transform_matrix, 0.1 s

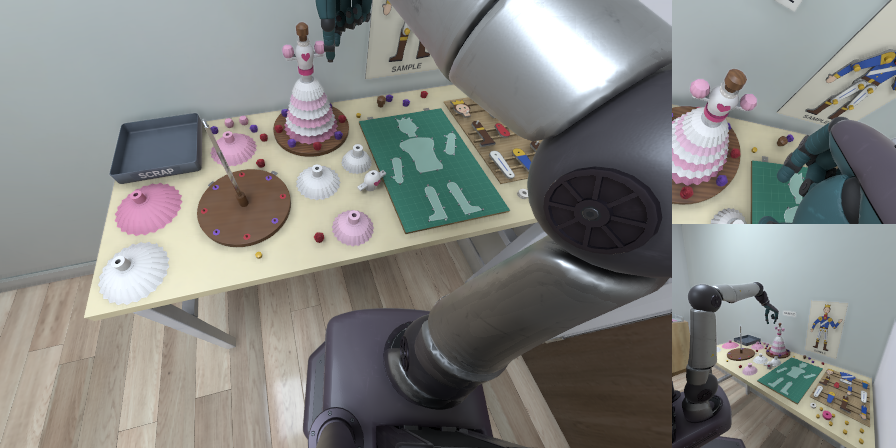R 517 176 299, 0 3 -100, 98 -19 0, 20, tips 15 22 124, 16 70 125, 6 44 74, -10 40 66, -21 39 59. Base. Camera 9 156 547, 52 2 -86, 3 -100 0
matrix: 0.189 0.982 0.002 0.517 0.981 -0.189 0.031 0.176 0.030 -0.004 -1.000 0.299; gripper: 0.020; thumb: 0.015 0.022 0.124; index: 0.016 0.070 0.125; middle: 0.006 0.044 0.074; ring: -0.010 0.040 0.066; little: -0.021 0.039 0.059
base: 0.000 0.000 0.000

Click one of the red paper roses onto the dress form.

matrix: 0.249 0.969 0.011 0.564 0.968 -0.249 0.038 0.133 0.040 0.002 -0.999 0.266; thumb: 0.015 0.021 0.124; index: 0.015 0.072 0.125; ring: -0.010 0.040 0.065; little: -0.021 0.039 0.058
